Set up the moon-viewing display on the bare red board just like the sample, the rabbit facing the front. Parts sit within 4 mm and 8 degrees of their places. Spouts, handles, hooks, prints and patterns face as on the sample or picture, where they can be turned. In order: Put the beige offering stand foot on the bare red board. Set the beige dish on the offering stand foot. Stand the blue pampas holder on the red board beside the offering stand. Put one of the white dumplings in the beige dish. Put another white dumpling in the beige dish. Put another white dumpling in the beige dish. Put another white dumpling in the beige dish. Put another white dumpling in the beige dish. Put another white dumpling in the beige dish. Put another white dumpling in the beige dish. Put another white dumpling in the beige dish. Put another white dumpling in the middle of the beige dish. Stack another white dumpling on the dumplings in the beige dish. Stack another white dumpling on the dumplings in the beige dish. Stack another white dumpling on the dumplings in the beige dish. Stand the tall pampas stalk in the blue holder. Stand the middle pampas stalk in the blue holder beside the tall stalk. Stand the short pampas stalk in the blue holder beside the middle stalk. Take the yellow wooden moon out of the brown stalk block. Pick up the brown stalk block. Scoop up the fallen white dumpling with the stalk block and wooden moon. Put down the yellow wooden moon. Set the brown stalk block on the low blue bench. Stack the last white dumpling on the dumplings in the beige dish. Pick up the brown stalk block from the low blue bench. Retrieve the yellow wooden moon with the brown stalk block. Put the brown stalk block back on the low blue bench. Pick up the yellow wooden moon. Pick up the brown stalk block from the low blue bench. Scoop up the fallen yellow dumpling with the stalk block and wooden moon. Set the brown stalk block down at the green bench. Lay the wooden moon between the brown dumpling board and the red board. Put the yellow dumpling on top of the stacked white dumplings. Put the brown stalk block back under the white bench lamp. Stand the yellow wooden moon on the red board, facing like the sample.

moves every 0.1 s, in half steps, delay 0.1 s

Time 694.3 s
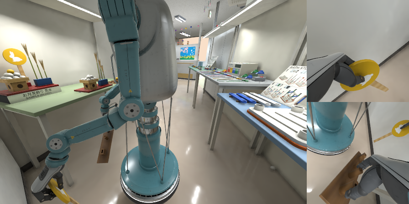C522 R406631444483590540512543410078t515503625i522597627m505596626e447536489 L407623316509598517555481581003t516463625i522445626m504444625e483544345

R498470500e502470498 L498470500e494472517
R498456500e503458496 L496456499e493460515
R500448500e506454501 L500448500e498456512
R500442500e505452505 L500444500e502456513
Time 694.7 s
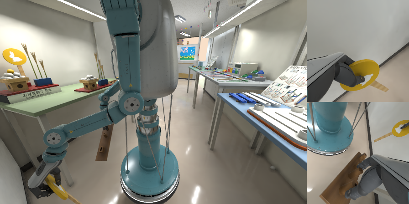C522 R405624445482590540512543410078t515503625i522597627m505596626e447531489 L407615316509598517555481581003t516463625i522445626m504444625e482539347

R500448500e504454503 L500448500e500456508
R500454500e504456499 L500456500e499456506
R500458498e505456497 L500458498e497456505
R500456498e505456497 L500458500e497456505
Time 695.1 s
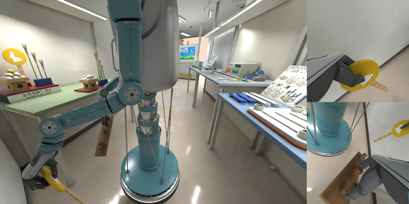C522 R405614445483590540512543410078t515503625i522597627m505596626e448521489 L407605316509598517555481581003t516463625i522445626m504444625e482530349

R500456500e505456497 L500458500e499456506
R500458500e505456497 L500458500e499456504
R500460498e503456495 L500460500e497456504
R500458498e503456495 L500460500e497456504
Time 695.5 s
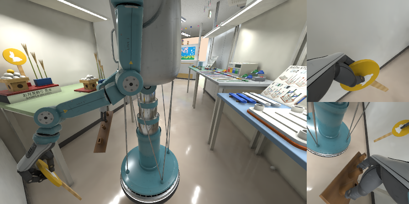C522 R405605444483590540512542410078t515503625i522597627m505596626e449512488 L407596316509598517555481581003t516463625i522445626m504444625e481520350

R500456500e505456497 L500460500e497456505
R502456500e505458497 L502458500e498456508
R502462500e505458495 L502462500e497456505
R502472500e503460486 L502472498e493456503
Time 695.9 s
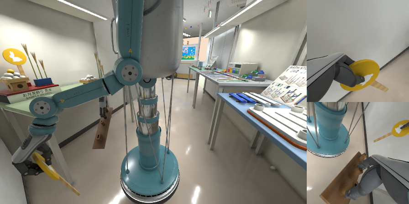C522 R405596444483590540512543410078t515503625i522597627m505596626e450503487 L407587316509598517555481581003t516463625i522445626m504444625e481511351

R502486498e502476488 Le493472503
hold
hold
hold
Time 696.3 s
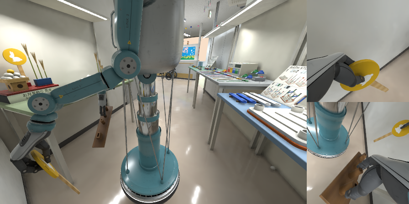C522 R406594444483590540512543410078t515503625i522597627m505596626e450498484 L407585316509598517555481581003t516463625i522445626m504444625e479505352

hold
R496482501498502500500
R491466502498506500500
R487446505498510502500
